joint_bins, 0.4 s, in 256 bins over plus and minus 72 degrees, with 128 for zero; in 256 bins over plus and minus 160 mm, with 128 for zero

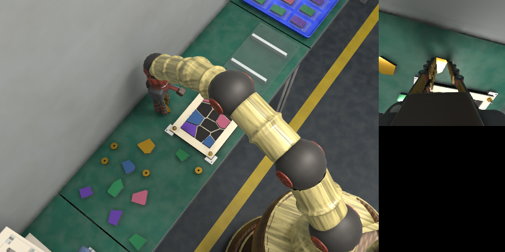R joints 25 45 27 65 0 44 -27, 671 -290 25, -1 1 -100, 3 -100 -1, 33. Torso joints 252. Base. Camera 261 308 1520, 18 -34 -92, -92 -40 -3

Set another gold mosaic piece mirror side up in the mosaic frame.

128 127 128 129 128 129 128 51 128 128 128 128
